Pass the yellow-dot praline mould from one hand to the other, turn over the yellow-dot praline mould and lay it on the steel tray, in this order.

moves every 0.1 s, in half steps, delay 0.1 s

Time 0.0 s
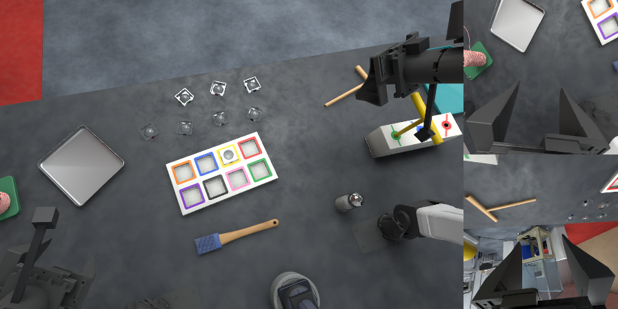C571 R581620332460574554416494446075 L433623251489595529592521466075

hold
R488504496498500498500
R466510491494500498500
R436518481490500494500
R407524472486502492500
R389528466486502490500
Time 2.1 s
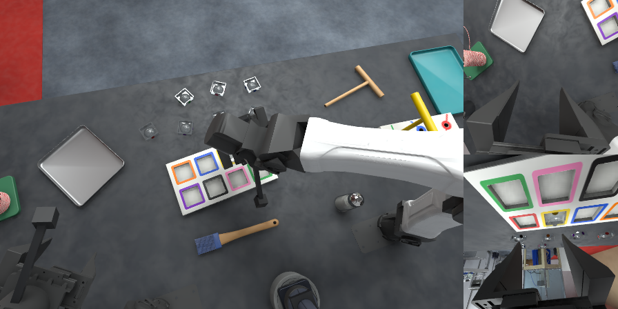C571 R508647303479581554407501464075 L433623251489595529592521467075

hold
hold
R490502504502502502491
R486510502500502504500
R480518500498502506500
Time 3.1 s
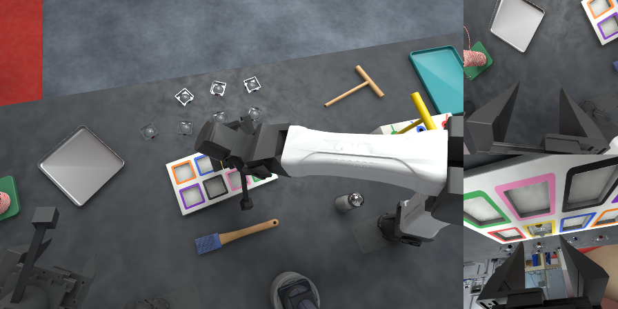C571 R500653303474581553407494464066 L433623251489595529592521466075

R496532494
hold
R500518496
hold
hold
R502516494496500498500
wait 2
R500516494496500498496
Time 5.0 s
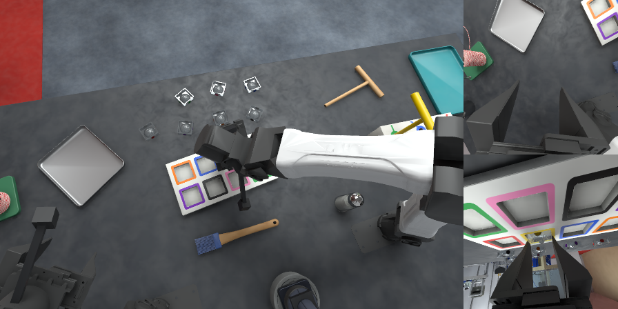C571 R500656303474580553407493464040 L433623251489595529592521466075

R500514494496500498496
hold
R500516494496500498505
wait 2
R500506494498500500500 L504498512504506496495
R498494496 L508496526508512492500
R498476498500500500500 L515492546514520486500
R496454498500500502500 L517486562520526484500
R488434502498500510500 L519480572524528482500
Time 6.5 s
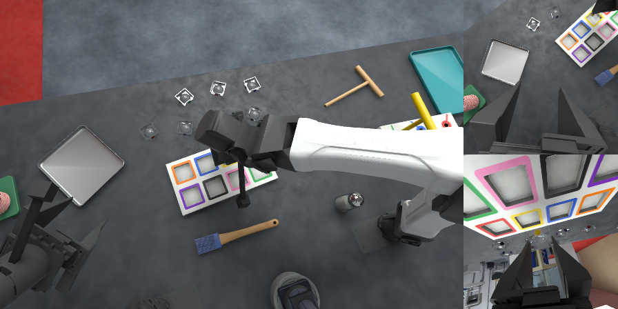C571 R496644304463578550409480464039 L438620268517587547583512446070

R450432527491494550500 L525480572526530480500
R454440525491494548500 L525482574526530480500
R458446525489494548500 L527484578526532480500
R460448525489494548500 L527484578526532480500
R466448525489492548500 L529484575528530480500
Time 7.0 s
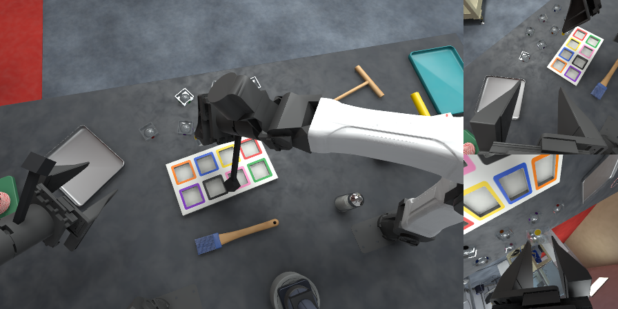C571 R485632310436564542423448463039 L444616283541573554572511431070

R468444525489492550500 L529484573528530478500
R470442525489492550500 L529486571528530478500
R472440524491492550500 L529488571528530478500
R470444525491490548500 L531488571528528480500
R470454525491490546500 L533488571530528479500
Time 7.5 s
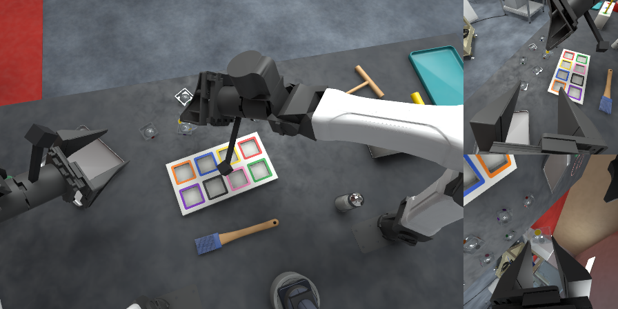C571 R478622315415541533448422464039 L450614297563555555558514420070

R466468523489488544500 L535490569530528479500
R468482519487488542500 L537494565528526480500
R472492512489490534500 L535496553520518484500
R480496508490492526500 L529498540514512490500
R488498504494494516500 L518496526508506494500
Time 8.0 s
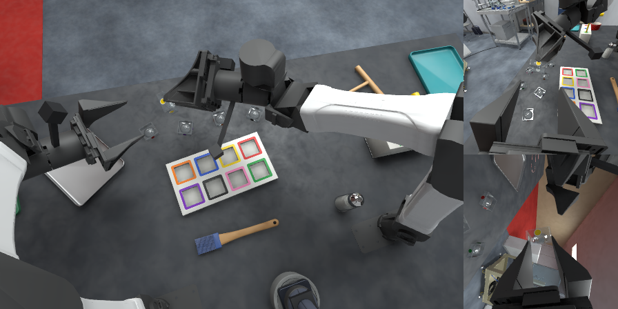C571 R471612319404513524479408467039 L457613311579535550545522413070

hold
R498504502498498504500
hold
hold
L508504512500502496500
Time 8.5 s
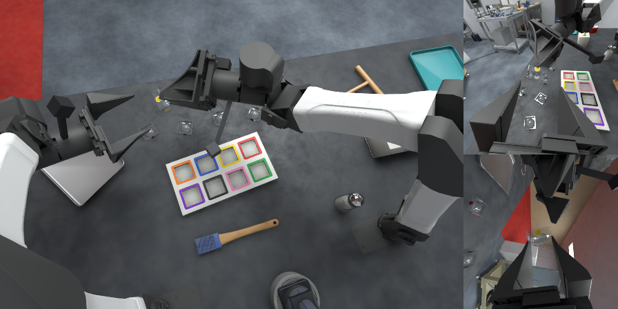C571 R470610319403506522487406468039 L459612313581533549544523413070

L518510520498500494500
L529520530494500494500
L537528533490500492500
L541526529
L536522525492500494493
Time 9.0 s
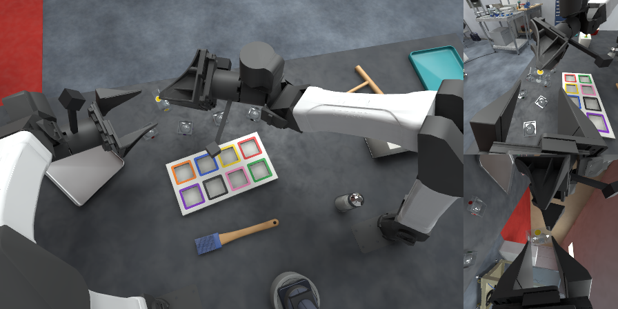C571 R470610319403506522487406468039 L462614317582532549544521413070

L530518519
L522514514
hold
L508508502
hold
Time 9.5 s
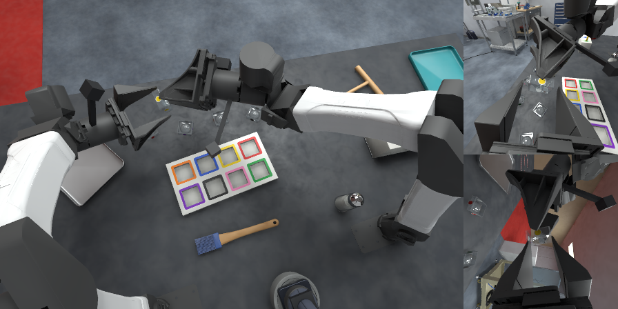C571 R470610319403506522487406468039 L468616321583530548544517412063

hold
hold
hold
L504506500498498502496
hold
L504504500500500502496
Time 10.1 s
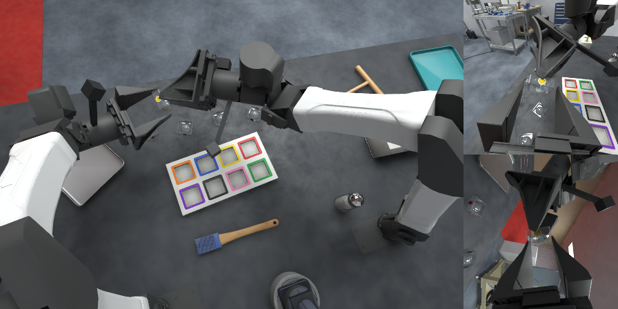C571 R470610319403506522487406468039 L468617321582531548545516412059

hold
L502500500500500502496
hold
L504500500500500502496
hold
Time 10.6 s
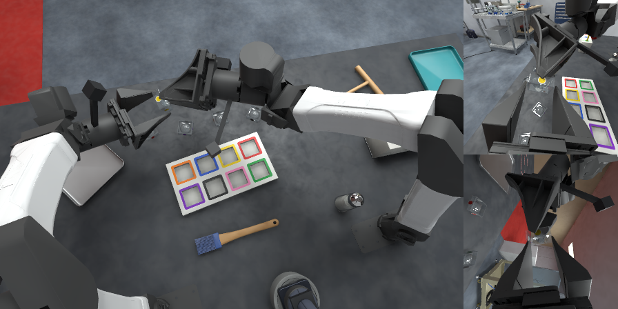C571 R470610319403506522487406468039 L468617321582531548545516412047

L502500500500500502496
hold
L504500500500500502496
hold
L504500500500500502496
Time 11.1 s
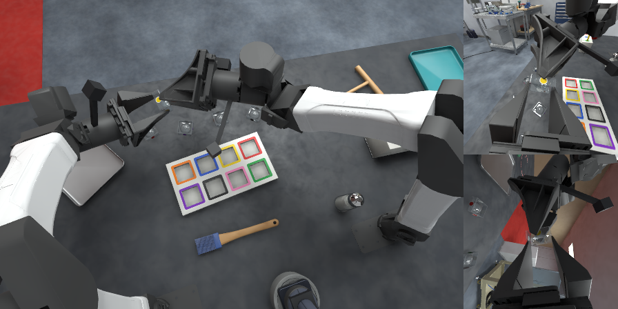C571 R470611319402506521487406468039 L468617321582531548545516412040

hold
L504500498500500502496
hold
hold
R498508508498502500513
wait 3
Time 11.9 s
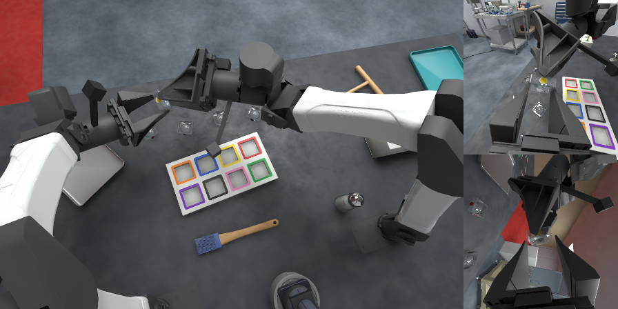C571 R470611319402506521487406469052 L468617321582531548545516412039

R508506506500502500518
R524504506
R548502509 L502502498502500506500
R570492515502506498500 L498504498502500514500
R579476533506510500500 L494510494504500524500
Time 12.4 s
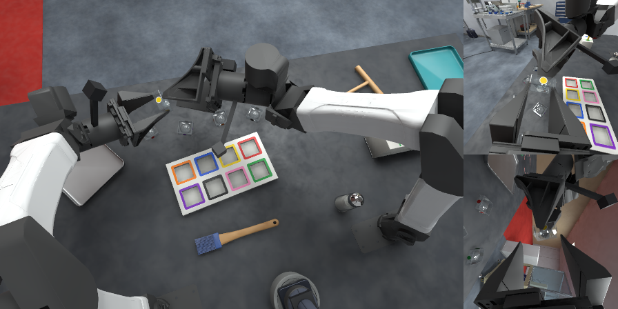C571 R474613320403508522485406470070 L468618321582532548545517412039

R577466555512516500500 L490512490507500536500
R575468573514520496500 L482512488509502546500
R573476579512522492500 L474512486511502550500
R575482581510524490500 L466514483509504552500
R575482583510526490500 L462518481509506552500
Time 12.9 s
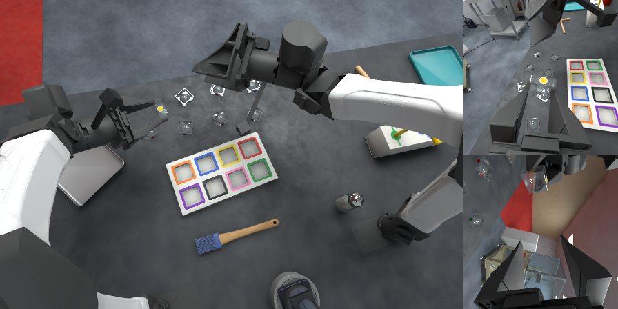C571 R489608334407509535479409465070 L465623319571551548538530412039

R569478577510524490500 L458520479507506552500
R559474563510520492500 L456520477507508552500
R541472543510514496500 L452520477505508552500
L450518479505510552505
R512474514 L444516481505510552500
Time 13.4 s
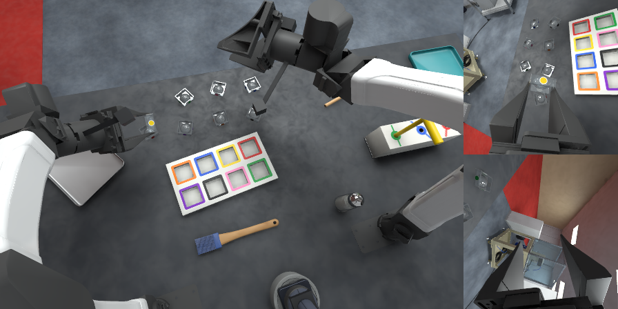C571 R501607347413513548467412465070 L457630314551573546519543412039

R506476506 L440514481503510550500
R504476504504502502500 L438510481503510550500
L440504483503510550500
L440498483503512550500
L438496481501512550500
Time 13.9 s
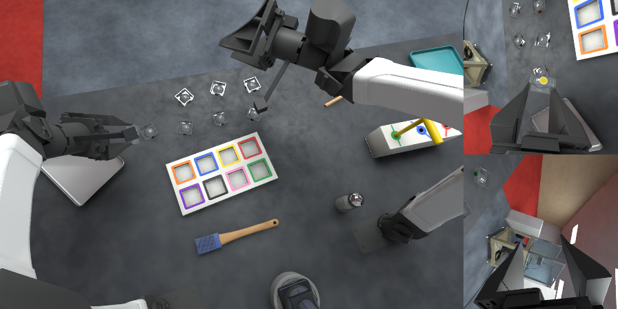C571 R501607347414513549467412465070 L446635310526586543496546411039

L438494479499512550500
L438494479499512550500
L436492481497512550500
L434494485497514550500
L430498487497514550500
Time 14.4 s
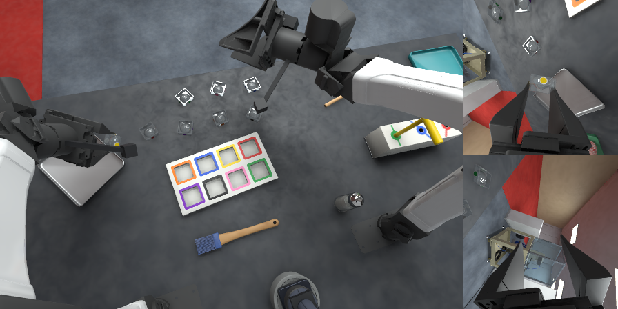C571 R501607347414513549467412464070 L434637305499592539472537411039

L428504491497514550500
L430514491497514550500
L430528489493514550500
L430540487489514548500
L430544489489514546500
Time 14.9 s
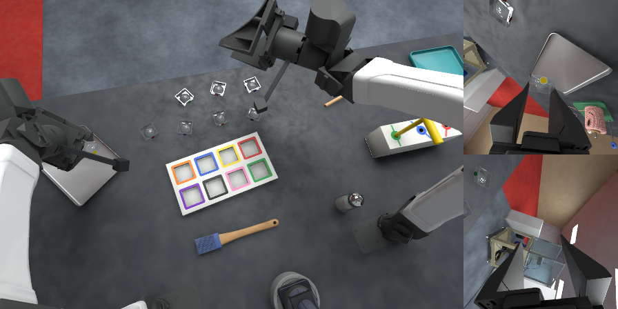C571 R501607347414513549467412464070 L419641303471589536453519414039

L438548491489512540500
L458552493490508528500
L474546492492504518500
L488532492
hold
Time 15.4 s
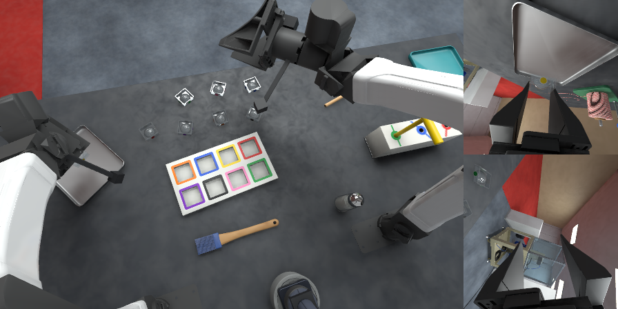C571 R501607347414513549467412464070 L409648302453582534445502417039

hold
hold
L500524498494504500500
L502538500494506500500
L504552500492510500500
L508558502492512500500
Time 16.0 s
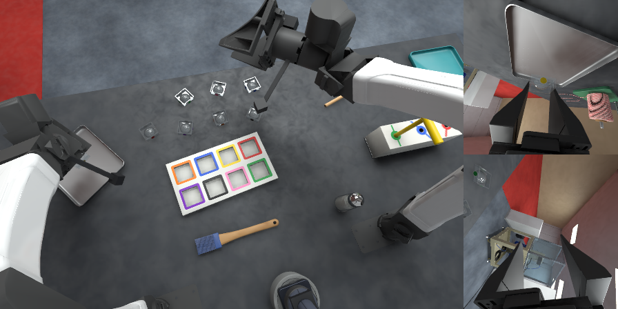C571 R501607347414513549467412464070 L409651301453582533443501418039

L508552504
L508544502496508498500
L504534500
L504526500
L504520500498502500500
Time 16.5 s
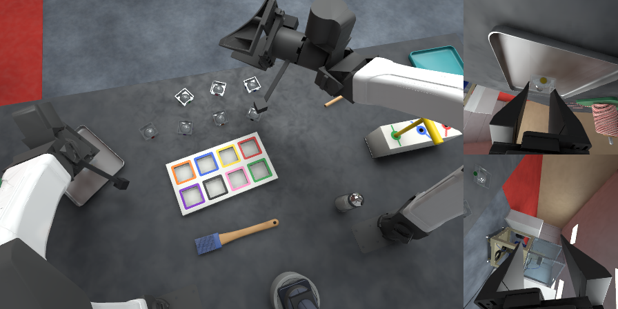C571 R501607347414513549467413464070 L410659302455583533439498420039

hold
hold
hold
L504514496496502498515
hold
hold
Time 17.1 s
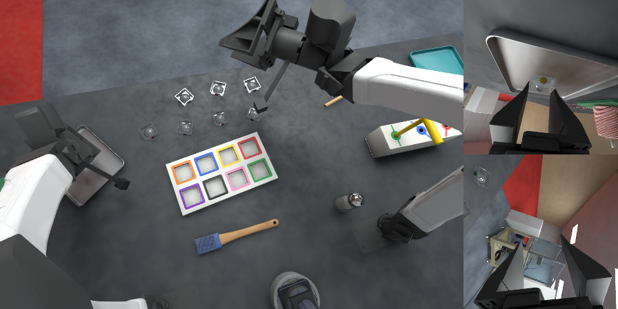C571 R501607347414513549467413464070 L410660302455583533439498421046

L504510498
L504504498498502500521
L504490496
L508470494500500500500
L512442492
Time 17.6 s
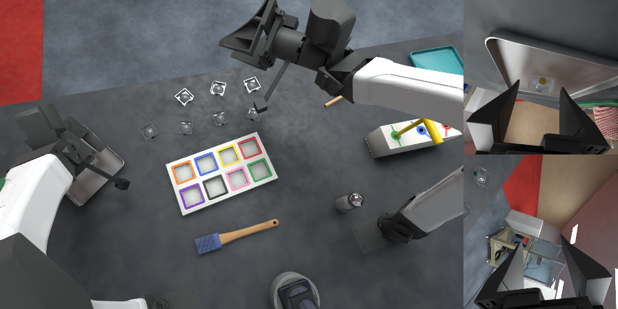C571 R501607347414513549467413464070 L410660302455583533439498421075

L518410494
L522386494
L526388490
L524404486504498502500
L518434488
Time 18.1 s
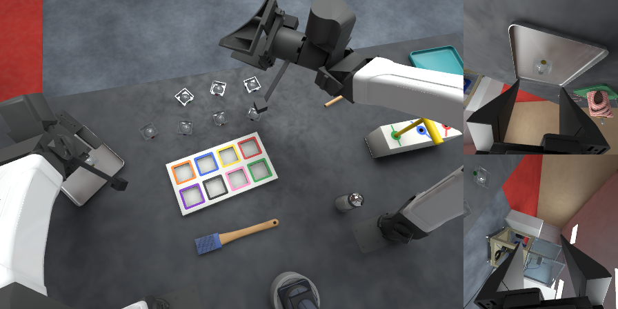C571 R501607347414513549467413464070 L414646299455583533439498421075

L510460492
hold
hold
hold
hold
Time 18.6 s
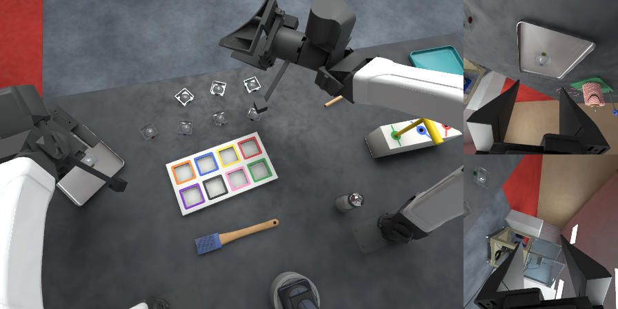C571 R501607347414513549467413464070 L416639297456584532439498421075

hold
hold
hold
hold
hold
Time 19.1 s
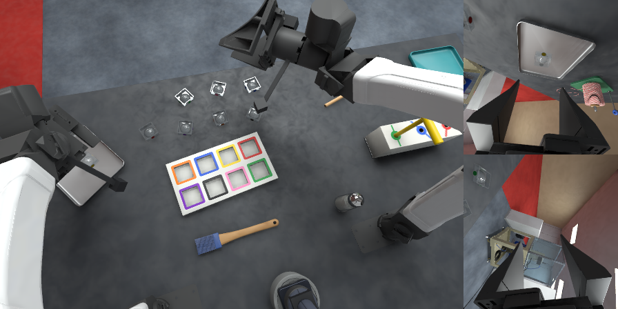C571 R501607347414513549467413464070 L416639297456584532439498421075

hold
hold
hold
hold
hold
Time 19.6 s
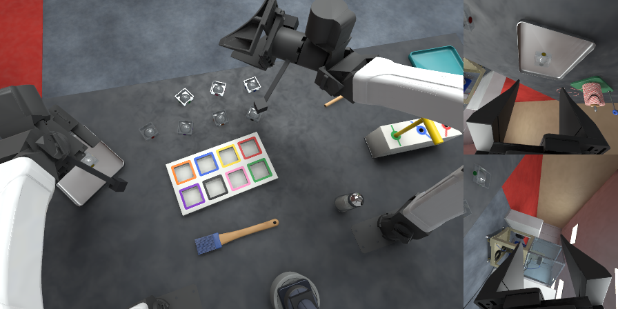C571 R501607347414513549467413464070 L416639297456584532439498421075

done
